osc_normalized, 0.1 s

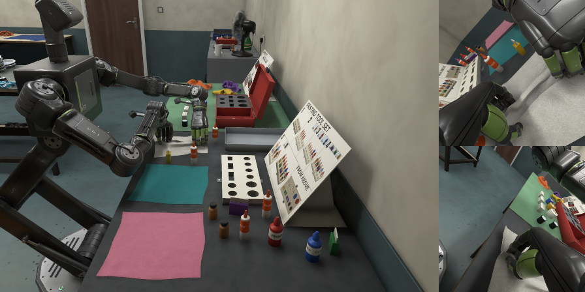R 335 138 15, 1 1 -100, -1 100 1, 0, tips 17 46 121, 21 60 125, 5 57 124, -12 55 122, -28 57 109. L 498 155 15, 4 -1 -100, 0 100 -1, 39, tips 15 -21 124, 21 -73 125, 4 -77 125, -13 -76 122, -28 -78 109. Base. Camera 594 -1121 620, 1 90 -44, 100 0 2

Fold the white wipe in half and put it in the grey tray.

[0.000, 0.000, 0.000, 0.000, 0.000, 0.000, 1.00, 0.000, 0.000, 0.000, 0.000, 0.000, 0.000, 0.000, 0.000, 0.000, 0.000, 0.000, 0.000, 0.000, 0.000, 0.000, 0.000, 0.000, 0.000, 0.000, 0.000, 0.000, -0.03, 0.000, 0.000, 0.000, 0.000, 0.000, 0.000, 0.000, 0.000, 0.000, 0.000, 0.000, 0.000, 0.000, 0.000, 0.000, 0.000, 0.000, 0.000]
